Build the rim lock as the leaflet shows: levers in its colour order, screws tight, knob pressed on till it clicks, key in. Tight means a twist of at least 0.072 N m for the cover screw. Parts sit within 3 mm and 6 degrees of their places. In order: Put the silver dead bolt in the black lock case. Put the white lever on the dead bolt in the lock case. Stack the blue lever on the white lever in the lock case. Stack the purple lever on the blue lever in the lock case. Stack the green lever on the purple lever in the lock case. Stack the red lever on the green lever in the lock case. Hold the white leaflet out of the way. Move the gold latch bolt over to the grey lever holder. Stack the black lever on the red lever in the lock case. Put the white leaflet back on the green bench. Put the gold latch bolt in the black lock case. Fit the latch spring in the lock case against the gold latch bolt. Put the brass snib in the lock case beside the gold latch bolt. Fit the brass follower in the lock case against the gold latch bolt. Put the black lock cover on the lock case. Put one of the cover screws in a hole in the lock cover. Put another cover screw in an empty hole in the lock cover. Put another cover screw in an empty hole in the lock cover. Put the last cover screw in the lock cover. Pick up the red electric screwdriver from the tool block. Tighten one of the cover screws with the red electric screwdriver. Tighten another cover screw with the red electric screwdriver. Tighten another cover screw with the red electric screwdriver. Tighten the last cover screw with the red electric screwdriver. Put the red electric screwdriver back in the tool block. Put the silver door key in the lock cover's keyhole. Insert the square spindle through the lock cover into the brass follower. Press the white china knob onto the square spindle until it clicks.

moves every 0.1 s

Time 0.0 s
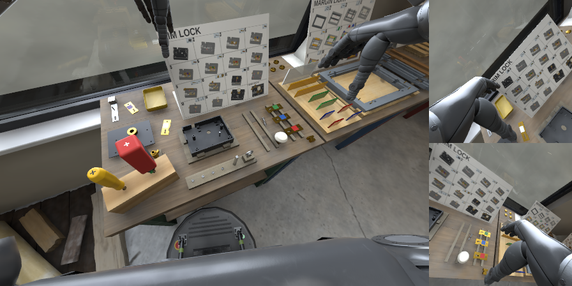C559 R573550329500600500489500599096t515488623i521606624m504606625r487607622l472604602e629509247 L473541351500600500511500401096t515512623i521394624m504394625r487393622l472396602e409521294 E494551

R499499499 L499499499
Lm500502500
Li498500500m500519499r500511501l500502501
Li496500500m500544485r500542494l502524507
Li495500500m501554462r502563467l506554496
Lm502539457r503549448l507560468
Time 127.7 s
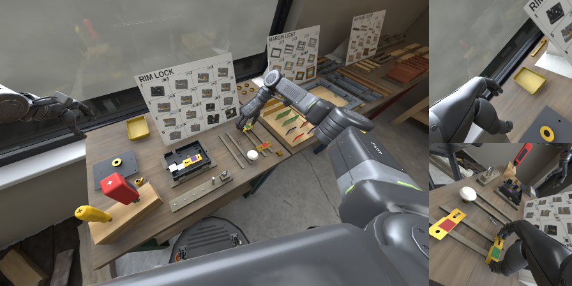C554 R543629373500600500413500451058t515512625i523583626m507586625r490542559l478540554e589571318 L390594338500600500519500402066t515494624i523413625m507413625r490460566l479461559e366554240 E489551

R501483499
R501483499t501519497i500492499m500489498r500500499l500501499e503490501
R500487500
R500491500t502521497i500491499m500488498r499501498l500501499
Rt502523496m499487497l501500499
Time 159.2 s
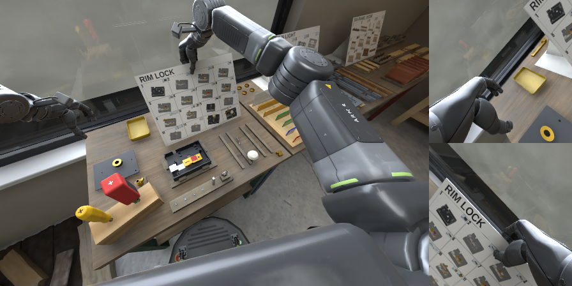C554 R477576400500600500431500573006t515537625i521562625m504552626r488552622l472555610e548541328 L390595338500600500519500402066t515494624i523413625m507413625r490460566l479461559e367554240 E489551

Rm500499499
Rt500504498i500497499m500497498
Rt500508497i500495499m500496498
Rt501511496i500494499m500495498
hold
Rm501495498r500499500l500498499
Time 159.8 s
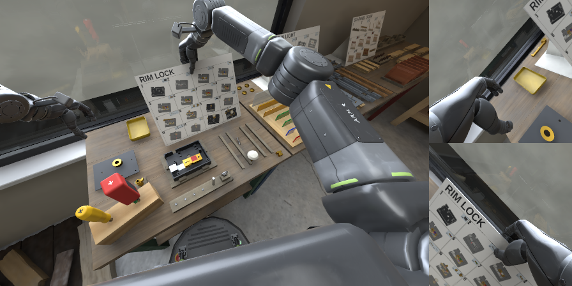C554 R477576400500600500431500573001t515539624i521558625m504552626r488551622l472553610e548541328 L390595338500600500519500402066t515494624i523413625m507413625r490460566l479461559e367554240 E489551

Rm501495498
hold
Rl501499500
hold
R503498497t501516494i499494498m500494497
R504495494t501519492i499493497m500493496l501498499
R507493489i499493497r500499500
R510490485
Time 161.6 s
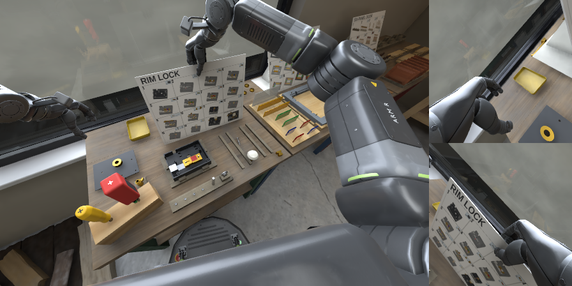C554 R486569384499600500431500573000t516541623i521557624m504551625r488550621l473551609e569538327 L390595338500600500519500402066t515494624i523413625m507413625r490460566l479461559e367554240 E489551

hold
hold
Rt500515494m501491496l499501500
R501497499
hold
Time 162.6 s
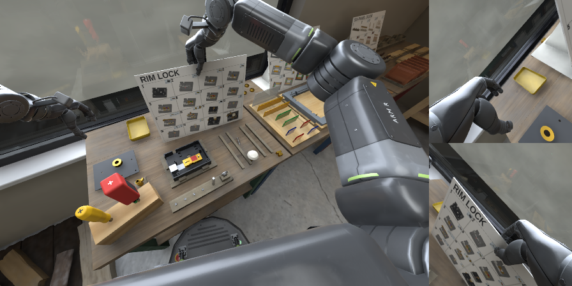C554 R486568384499600500431500573000t516543623i520557624m501550625r488550621l473552609e569538327 L390595338500600500519500402066t515494624i523413625m507413625r490460566l479461559e367554240 E489551

R501495499i500481491m504485491r500499500
R501491499t502533481i501480491
R501488499
R502485499
R502483499
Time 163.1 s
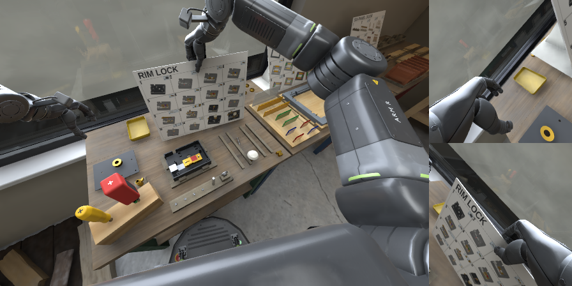C554 R486565384499600500431500573000t517544623i520557625m504550626r488549621l473551609e568536327 L390595338500600500519500402066t515494624i523413625m507413625r490460566l479461559e367554240 E489551

R501480499
R501477498
R501474498t499532482
R502472499
R503473499
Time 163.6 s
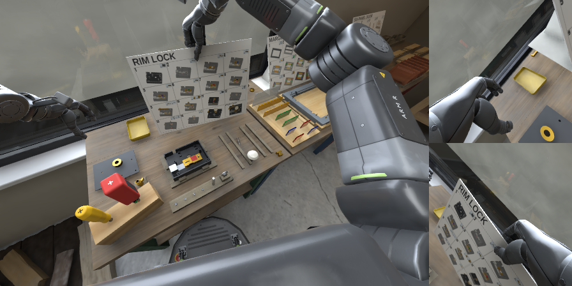C554 R486554384500600500431500573000t517544623i520557625m504550626r488549621l473551609e566531326 L390595338500600500519500402066t515494624i523413625m507413625r490460566l479461559e367554240 E489551

R504473498
R508475497500501500500
R511476497
R514478497500502500500e504488496
R517479496500502500500t498532482m502484491e508487495
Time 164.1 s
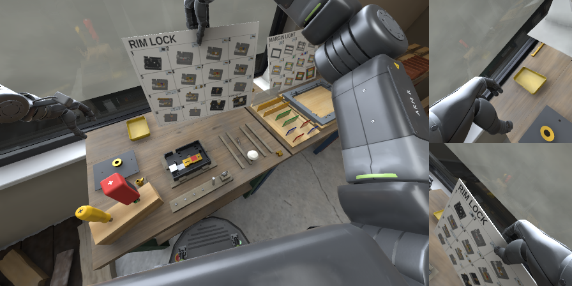C554 R490541383500600500432500574000t517544623i520557625m504550626r488549621l473551609e566525324 L390595338500600500519500402066t515494624i523413625m507413625r490460566l479461559e367554240 E489551

R520481494500503500500
R523482494500503500500
R526484494500503500500
R528484493500503500500
R528485493500504500500
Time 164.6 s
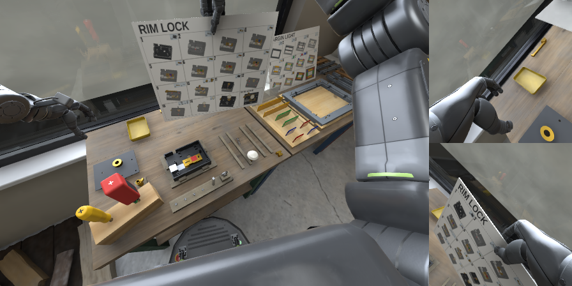C554 R501534380500600500437500577000t517543623i520557625m503550626r488549621l473551609e574522322 L390595338501600500519500402066t515494624i523413625m507413625r490460566l479461559e367554240 E489551

R528485493500504500500t497532482m502484490
R528485493500504500500
R528484493500503500500
R528485493500503500500
R528485493500504500500
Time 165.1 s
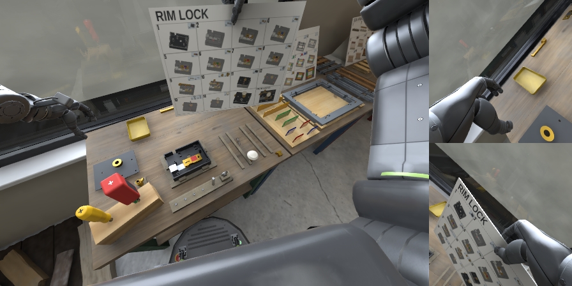C554 R515527378499600500442499581000t517543623i520557625m504550626r488549621l473551609e583520319 L390595338501600500519500402066t515494624i523413625m507413625r490460566l479461559e367554240 E489551

R529485493500504500500e516492490
R528484492500504499500
R527485493500503499500t496532482
R524486493500503500500
R521489495500503500500
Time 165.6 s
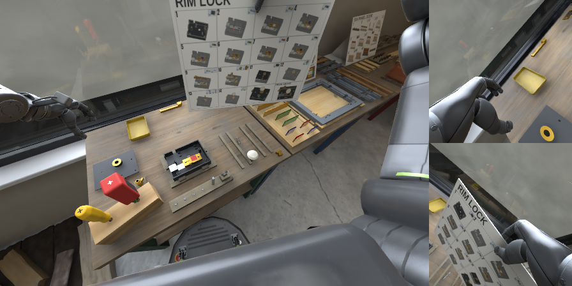C554 R529520374500600501447499585000t516543623i520557625m504550626r488549621l473551609e591517314 L390594338500600500519500402066t515494624i523413625m507413625r490460566l479461559e366554240 E489551

R518490495500503500500
R515491496
R512492496500501500500
R509494497500501500500t495531482m502483489
R505496498
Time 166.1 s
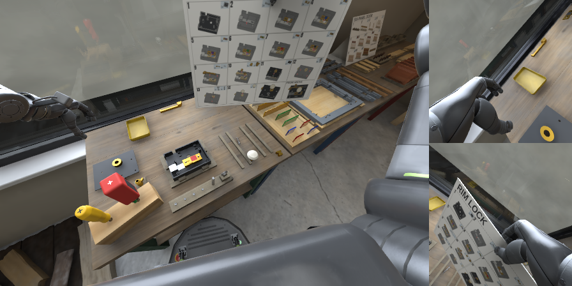C554 R536516373500600500450500587000t516543623i520557625m504550626r488549621l473551609e594516312 L390594338500600500519500402066t515494624i523413625m507413625r490460566l479461559e366554240 E489551

R503497498
hold
hold
hold
hold
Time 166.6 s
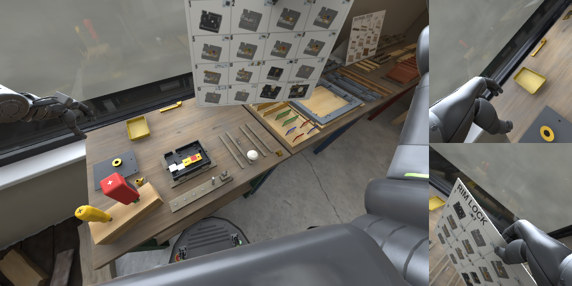C554 R536516373500600500450500587000t516543623i520557625m503550626r488549621l473551609e595516311 L390594338500600500519500402066t515494624i523413625m507413625r490460566l479461559e366554240 E489551

hold
hold
hold
hold
R500499499
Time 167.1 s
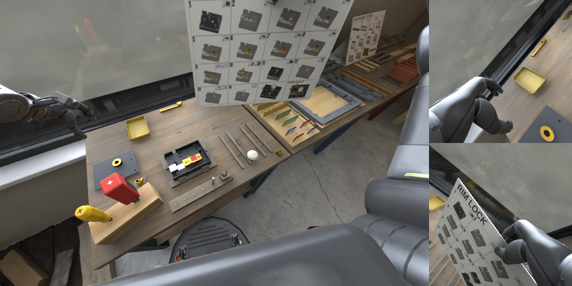C554 R536516373500600500450500587000t516543623i520557625m503550626r488549621l473551609e595516311 L390594338500600500519500402066t515494624i523413625m507413625r490460566l479461559e366554240 E489551

hold
hold
hold
B501498496
B504491483
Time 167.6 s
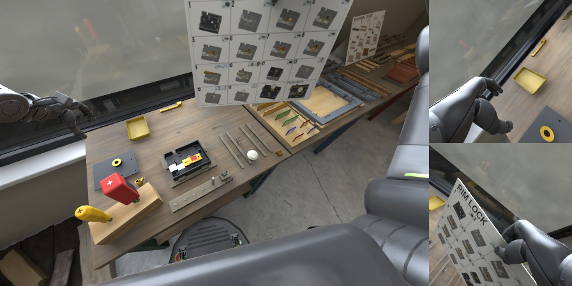C554 R536516373500600500450500587000t516543623i520557625m503550626r488549621l473551609e595516312 L390595338501600500519500402066t515494624i523413625m507413625r490460566l479461559e367554240 E489551

Rt494531482m502482488 B507481466
B510472450
B513465439
B514462434
B513462435
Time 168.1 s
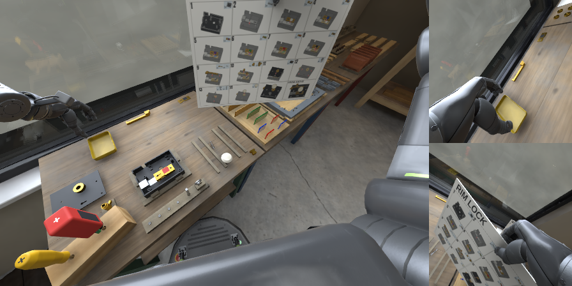C554 R537517373500600500450500587000t516543623i520557625m504550626r488549621l473551609e595517311 L391594338500600500519500402066t515494624i523413625m507413625r490460566l479461559e367554240 E489551

B511467441
B510473452
B507482467
B503491484
B504495489
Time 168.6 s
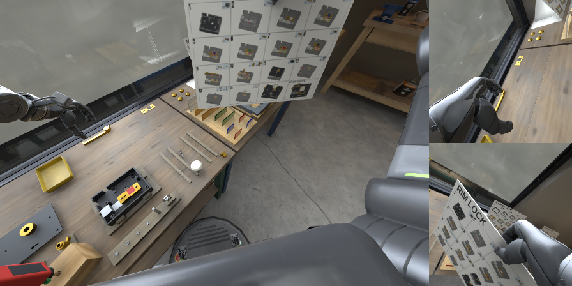C554 R536516372499600500450500587000t516543623i520557625m504550626r488549621l473551609e593516311 L389594337500600500519500402066t515494624i523413625m507413625r490460566l479461559e365554239 E489551

B510492478
B517485460
B523478446
B527473436
B528472433
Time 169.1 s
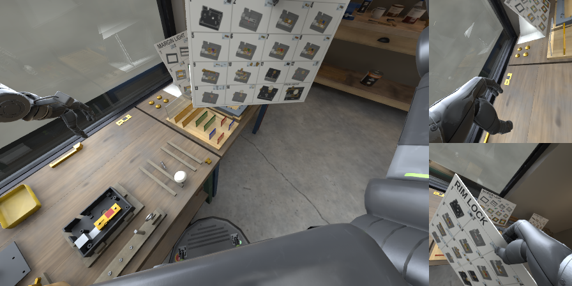C554 R537516373500600500450500587000t516543623i520557625m504551626r488549621l473551609e596517312 L391595338501600500519500402066t515494624i523413625m507413625r490460566l479461559e367554241 E489551

B527474435
B524477444
B518482455
B511489472
hold
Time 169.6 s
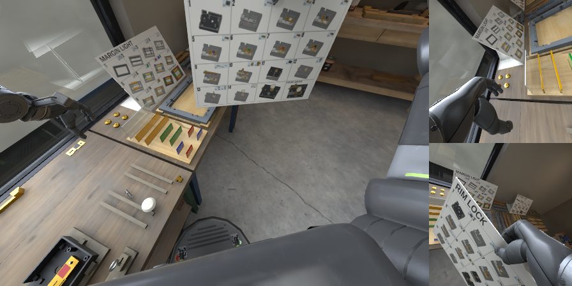C554 R536516372500600500450500587000t516543623i520557625m504550626r488549621l473551609e594516310 L390594337500600500519500402066t515494624i523413625m507413625r490460566l479461559e366554239 E489551

hold
hold
hold
hold
hold
